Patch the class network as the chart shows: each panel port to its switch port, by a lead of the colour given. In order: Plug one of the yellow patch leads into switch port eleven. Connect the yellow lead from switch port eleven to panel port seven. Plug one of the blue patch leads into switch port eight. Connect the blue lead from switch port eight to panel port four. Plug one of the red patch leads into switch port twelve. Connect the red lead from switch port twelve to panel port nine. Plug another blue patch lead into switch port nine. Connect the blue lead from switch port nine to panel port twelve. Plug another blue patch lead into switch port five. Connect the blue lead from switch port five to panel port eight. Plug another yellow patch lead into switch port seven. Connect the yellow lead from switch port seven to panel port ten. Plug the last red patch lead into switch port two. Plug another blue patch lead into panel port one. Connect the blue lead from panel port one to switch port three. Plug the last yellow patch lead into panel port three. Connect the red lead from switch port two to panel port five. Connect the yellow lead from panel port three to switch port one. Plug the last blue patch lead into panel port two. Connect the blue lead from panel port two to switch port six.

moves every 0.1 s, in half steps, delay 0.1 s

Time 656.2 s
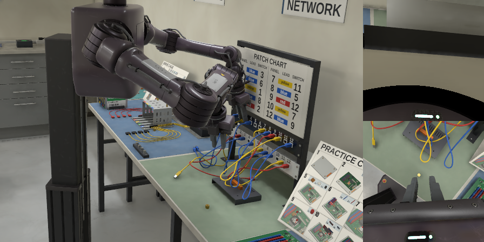C518 R539634602516593533590500457023e510569506 L573638693529595513541500409023e487560719

L458454481
L444450476
L432460468501502499500
L423476460503504497500
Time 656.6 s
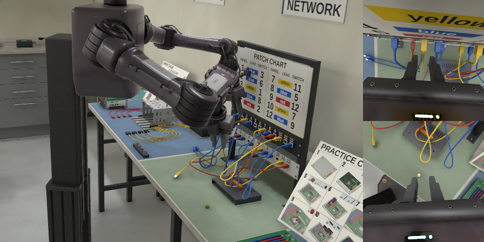C518 R539634602516593533590500457023e510569506 L564629689530595513541500409023e481555722

L420500454504504493500
L420520451505506488500
L418532450504508487500
L420536448504508487500
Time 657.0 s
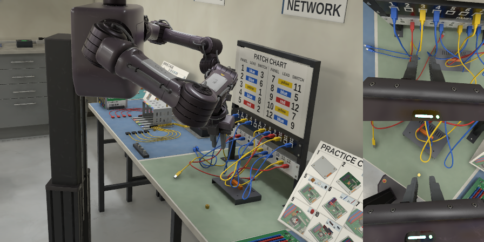C518 R539634601516593533590500457023e510569506 L546630679537592515537500407023e474551725

L431548454504508487500
L447558460504508487500
L466568472504506490500
L484574482502506491500
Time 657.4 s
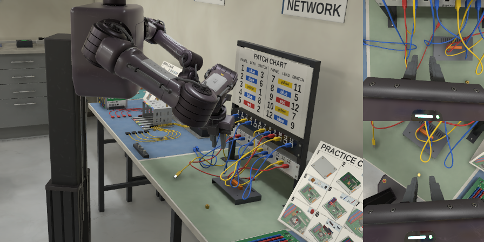C518 R539634601516593533590500457023e510569507 L533642669546588515532500405023e470553726

L492576488502508491500
L494578489504508490500
L497580492504506490500e513550485
L504578496502506491500
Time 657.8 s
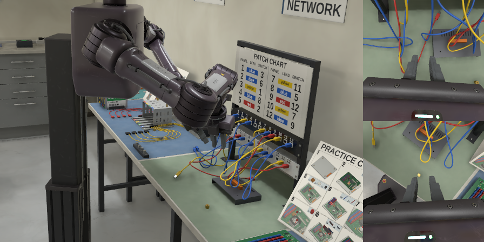C518 R539634602516593533590500457023e510569507 L531660667552584515528500404023e470562724

L514572499501506493500
L522566506
L530558511500502497500
L535552513
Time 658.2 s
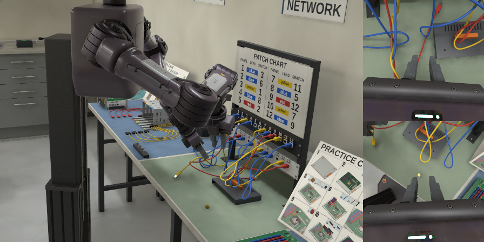C518 R539634601516593533590500457023e510569507 L535675668555582514525500403023e474571719

L530546511
L520534508
L513522504
hold
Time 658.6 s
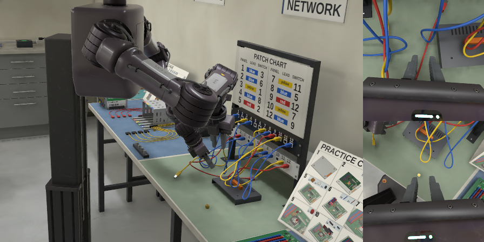C518 R539634602516593533590500457023e510569507 L541685671556582514524500403023e476576716

hold
hold
hold
L508516500500504500500
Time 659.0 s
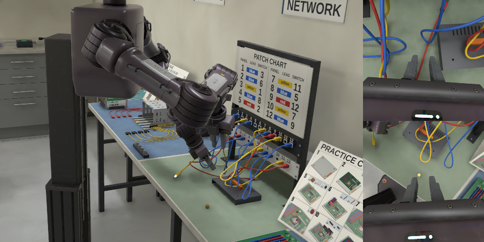C518 R539634602516593533590500457023e510569507 L541686671556582514524500403023e476577716

L517532502500510500500
L518536501500510500500
L514532502500506500500e516518482
L509524502500504500500
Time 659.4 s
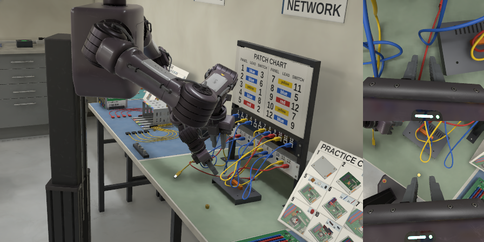C518 R539634602516593533590500457023e510569507 L546694671556582510518500402023e478580713

L503514500
L499506499
L499500499
hold
